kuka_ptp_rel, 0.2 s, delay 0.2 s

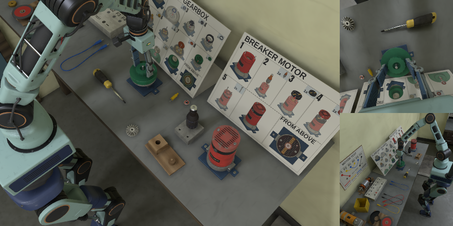R joints 30 35 43 111 -33 46 -151, 485 26 95, 1 0 -100, -2 100 0, 64. Torso joints 388. Base. Camera 16 -643 1005, 37 41 -84, 74 -67 0

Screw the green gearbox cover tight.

GRIP(23.7)
